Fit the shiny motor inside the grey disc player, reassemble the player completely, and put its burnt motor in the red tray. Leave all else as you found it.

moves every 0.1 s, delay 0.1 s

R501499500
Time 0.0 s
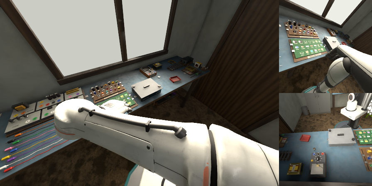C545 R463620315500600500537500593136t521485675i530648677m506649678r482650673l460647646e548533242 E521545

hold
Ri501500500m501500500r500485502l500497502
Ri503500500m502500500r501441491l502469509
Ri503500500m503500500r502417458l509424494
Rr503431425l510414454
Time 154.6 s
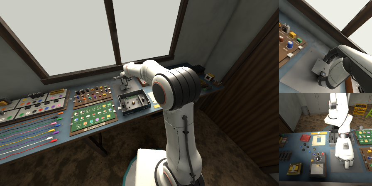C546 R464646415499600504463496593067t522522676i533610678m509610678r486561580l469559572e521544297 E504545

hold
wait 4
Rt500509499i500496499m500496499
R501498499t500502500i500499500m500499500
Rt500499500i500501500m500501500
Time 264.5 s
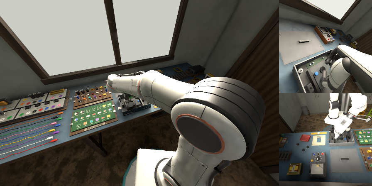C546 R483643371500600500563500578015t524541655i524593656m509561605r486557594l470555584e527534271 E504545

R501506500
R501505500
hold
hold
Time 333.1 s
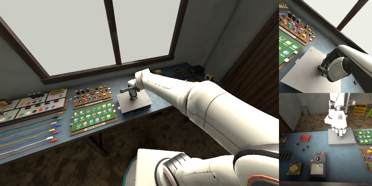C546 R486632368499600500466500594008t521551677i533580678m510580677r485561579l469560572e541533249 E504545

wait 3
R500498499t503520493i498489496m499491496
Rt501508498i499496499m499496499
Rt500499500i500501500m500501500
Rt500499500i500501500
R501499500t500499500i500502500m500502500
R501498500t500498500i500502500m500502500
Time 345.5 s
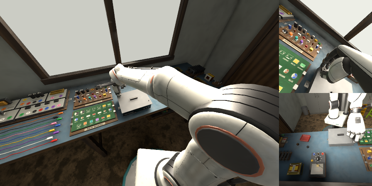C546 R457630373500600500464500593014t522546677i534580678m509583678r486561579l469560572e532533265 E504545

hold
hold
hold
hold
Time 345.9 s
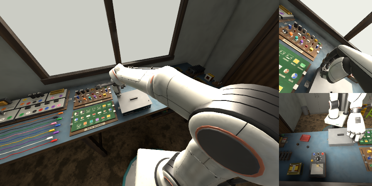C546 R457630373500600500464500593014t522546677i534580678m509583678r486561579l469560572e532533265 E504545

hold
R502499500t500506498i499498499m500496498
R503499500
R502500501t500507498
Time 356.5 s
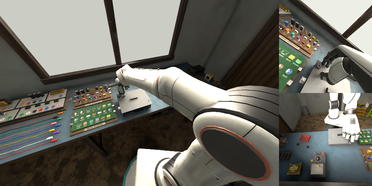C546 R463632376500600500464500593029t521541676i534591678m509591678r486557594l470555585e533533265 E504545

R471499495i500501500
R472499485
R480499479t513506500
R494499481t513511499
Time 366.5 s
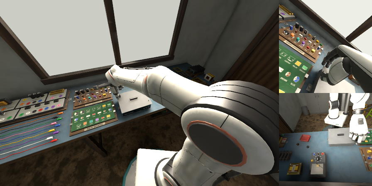C546 R453632372501600500464500593029t521540677i534591678m509591678r486557594l470555585e530533267 E504545

R514499503t498499500
R509500502
R504500501t498499500
R502499500
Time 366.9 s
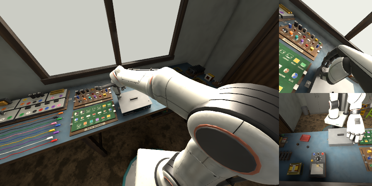C546 R457632373500600500464500593028t522542677i534591678m509591678r486557594l470555585e532533266 E504545

hold
hold
Rt500503500i500497500m500496500
Rt500505500i500495500m500495500
Rm500495500
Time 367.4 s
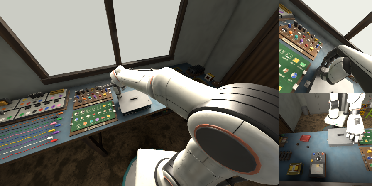C546 R458632373500600500464500593026t522543677i534590678m509589678r486557594l470555585e532533266 E504545

Rt499500500i500495500m500495500
Ri500495500m500495500
Ri500495500m500495500
Ri500495500m500494500
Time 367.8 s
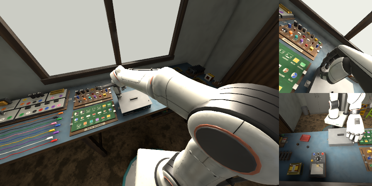C546 R457632373500600500464500593019t521543677i534583678m509583678r486557594l470555585e532533265 E504545

Ri500495500m500494500
Rt500506499i499498499m500498499
Rt501515497i499496498m499496497r500501497l500501497
Rt502522494i498493497m499493495r500500496l501500496
Rt502521493i498491496m499491495r500500496l501501496
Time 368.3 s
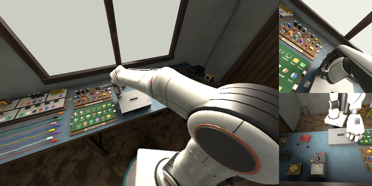C546 R457632373500600500464500593015t521544677i534581678m509580678r486557593l470556584e532533266 E504545

R501499500500502500500t501518495i498491497m500493497r500500496l501501496
R501499500500508500500t501519494i498490496m500492496r500500496
R501499499500514500500t501516495i498492497m500494497r500501496l500501497
R501500499500518500500t502514496i498493498r500501496l500501497
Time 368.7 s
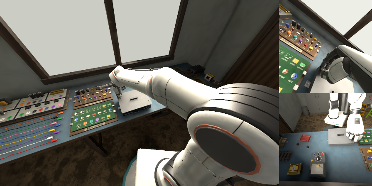C546 R458632373500600500469500595013t521546677i534581678m509579678r486557587l470557579e532533266 E504545

R501500499500519500500t503516495i498492497m499492496r500501496l500501497
R501499500500518499500t505518495i498491497m499491496r499501496l500501497
R501500500500516499500t506512497i499494498m499492497r499501496l500501497
R502500500500510500500t507515496i498493498m500492496r499501497
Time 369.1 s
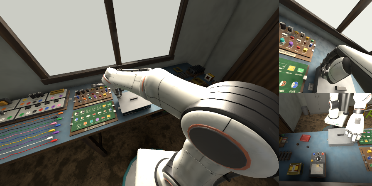C546 R457632373500600500496500600013t518546676i534580678m509581678r486558583l470558575e529533267 E504545

Rt507517495i498493497m500491496r500502498
Rt508519495i498491497m500490496
Rr500502499
Rm499490495
Rt508519494
Rt506513497i498494498m499493497
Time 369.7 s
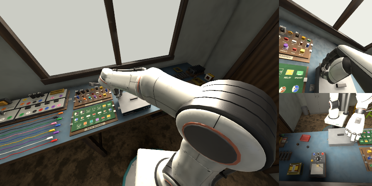C546 R458632373500600500505500600013t518546676i534580678m509581678r486561579l469559573e528534268 E504545

R501499499t502504499i499498499m500498499
Rt500499500i500501500m501501500
Rt500499500i500501500m501501500
R502499500t501498500i500502500m500502500
Rt501498500i500502500m500502500
R501497499t501494500i500508500m500508500r500499502l500499502
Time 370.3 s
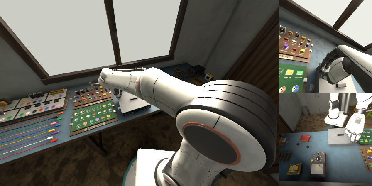C546 R458632373500600500505500600017t517544676i535582678m510583678r486561579l469559573e528534268 E504545

R501490499t502494500i500512500m500509500r500498506l500499504
R505484501t503497500i499509500r500498505l500498504
R516486507500499500500t502501500i499503500r500498509l501498508
R528490512500497500500
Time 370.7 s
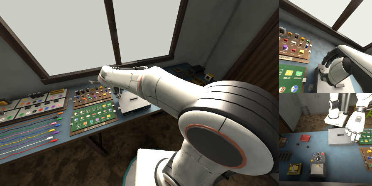C546 R459628373500600500505500600033t520538676i534593678m510592678r486559584l469558576e529533267 E504545

R538493516500496500500t501502500r500499506l501499506
R544495518500496500500r500500503
R546498520500496500500r500500503
R547499520501495500500
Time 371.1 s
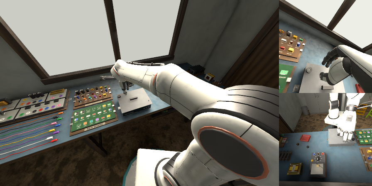C546 R473625380500600500500500600031t521540676i534593678m510593678r486557592l470555584e533533264 E504545

R548499520501494499500
R548498520501494499500
R547498520501495500500
R547499520501495500500
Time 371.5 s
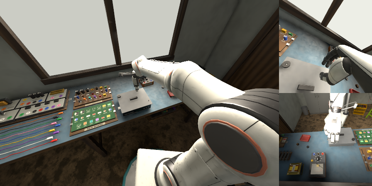C546 R494625389500600500490500600031t521540676i534593678m510593678r486557594l470555584e536533263 E504545

R547499520501494499500
R547500519500494499500
R548499520500495499500
R547499519501495499500
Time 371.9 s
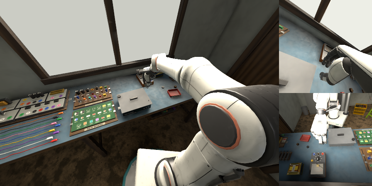C546 R514625398500600499482501598031t521540676i534593678m510593678r486557594l470556584e537533268 E504545

R547500519501494499500
R546500519501494500500
R547502520501494500500
R546506519501495499500
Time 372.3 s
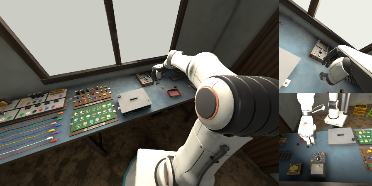C546 R534625407499600500473500596031t521540676i534593678m510593678r486557594l470556584e540535277 E504545

R540512516500496499500
R534517514500496499500
R523521509
R514522505501499500500
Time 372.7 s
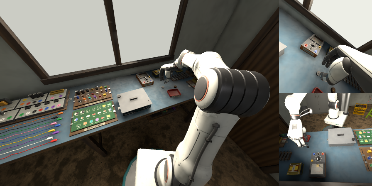C546 R552630415500600499466501594031t521540676i534593678m510593678r486557594l470556584e546539289 E504545

R507519501501499499500
R503514500
R500506499
R499501499
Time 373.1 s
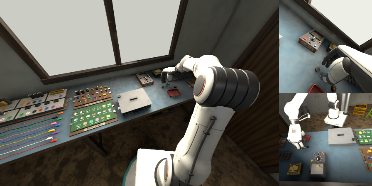C546 R556639416500600500464500593031t521540676i534593678m509593678r486557594l470556584e548541293 E504545

hold
hold
hold
hold
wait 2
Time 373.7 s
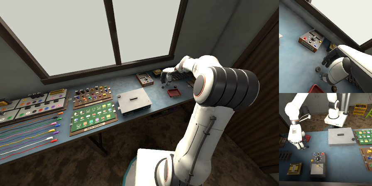C546 R556639416500600500464500593031t521540676i534593678m509593678r486557594l470556584e548541293 E504545

R499499499
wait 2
R500500499
R495504498
R490508496500499501500
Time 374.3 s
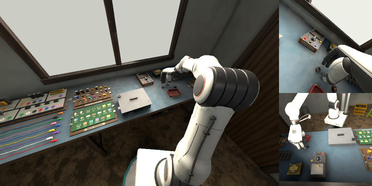C546 R555639416500600500464500593031t521540676i534593678m509593678r486557594l470556584e548541293 E504545

R491510496
R495511498
R497511498
R499509499
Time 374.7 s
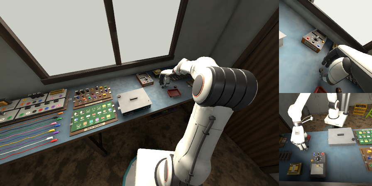C546 R552644415500600500463500593031t521540676i534593678m509593678r486557594l470556584e547541294 E504545

R500506499
R500504499
R500502499
hold
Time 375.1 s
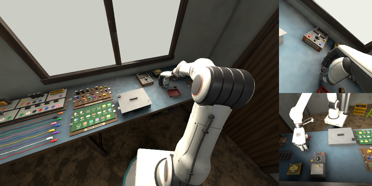C546 R552647415500600500463500593031t521540676i534593678m509593678r486557594l470556584e547541295 E504545

hold
Rt500504500i500495500m499494500
hold
Ri500495500m500494500
Rt500505500i500495500m500494500
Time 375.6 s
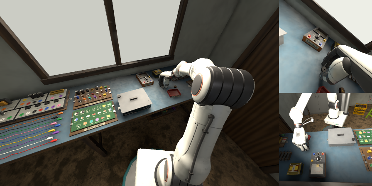C546 R552647415500600499463500593025t521541677i534588678m509587678r486557594l470556584e547542295 E504545

Rt500505500i500495500m500495500
Rt500506500i500495500m500494500
Rt500504499i500495500m500499499
Rt500503499i500495500m500500499
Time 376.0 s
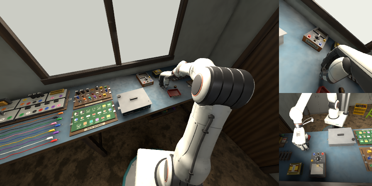C546 R552647415500600499463501593019t521542678i534582678m509582679r486557594l470556584e547541295 E504545

Ri500494500
Rt500507498i500499499m500497499
Rt501512498i499498499m500495499r500500497l501500498
Rt501516496i499497498m500494498r500500496l501501496
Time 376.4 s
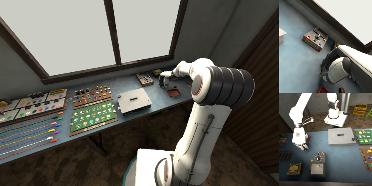C546 R552647415500600499463500593017t521542677i534580678m509582678r486557594l470555584e547542295 E504545

Rt501515496r500500496
Rt501514497i499495498r500500496l501501496
Rr500500496l501501497
Rr500500496l500501497
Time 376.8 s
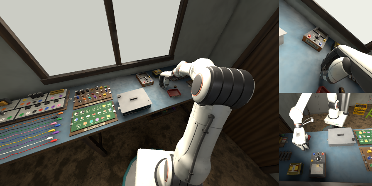C546 R552647415500600499463500593016t522544677i534580678m509582678r486557588l470557579e547542295 E504545

Rr500501496l500501497
R500498500
R500491499r499501496l500501497
R499481498
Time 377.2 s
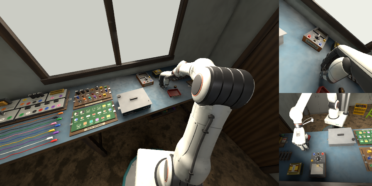C546 R552647415500600499463501593015t522544677i534580678m509582678r486558584l470558576e547541295 E504545

R498473497m499493497r499501497l500501497
R495468493
R492464488r500502498
R486464480
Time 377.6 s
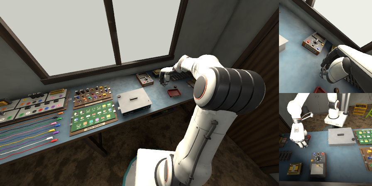C546 R550635413500600500464500593015t522545677i534580678m509582678r486559580l469559573e546539290 E504545

R479470471
R474479464
R472488461
R471496460
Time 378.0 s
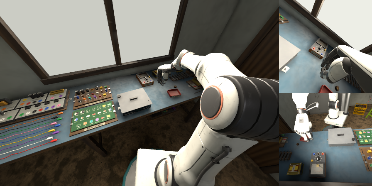C546 R541624400500600501464499593015t522545677i534580678m509582678r486560580l469559572e541534275 E504545

R470499458
R471499459
R472500460
R473501462
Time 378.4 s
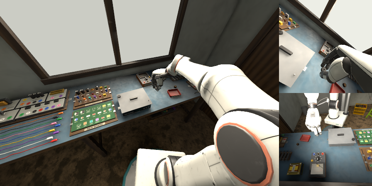C546 R528623383500600501464499593015t522545677i534580678m509582678r486560580l469559572e538532256 E504545

R476501466
R478502470
R481503474
R485505479
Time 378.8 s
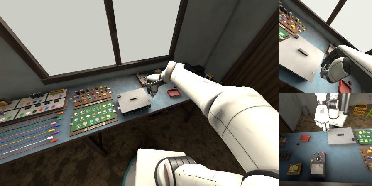C546 R518624368500600501464499593015t522545677i534580678m509582678r486560580l469559572e538534241 E504545

R489508484
R493509490
R497509496
R500507499
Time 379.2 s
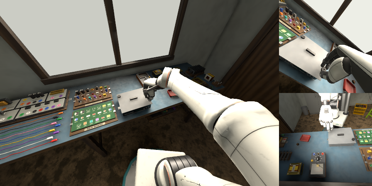C546 R513627363500600500464500593015t522545677i534580678m509582678r486560580l469559572e540535235 E504545

R501504500
hold
hold
hold
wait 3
